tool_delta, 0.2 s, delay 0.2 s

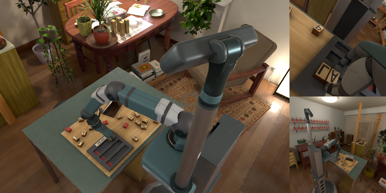R -187 1206 795, 10 99 12, 78 0 -63, 19, tips 14 23 124, 15 69 126, 6 43 69. Base. Camera 1247, 2 72 70, 100 -3 0

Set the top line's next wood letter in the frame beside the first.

R504500488500500501505t500497500i500503500m500500501 B500500500
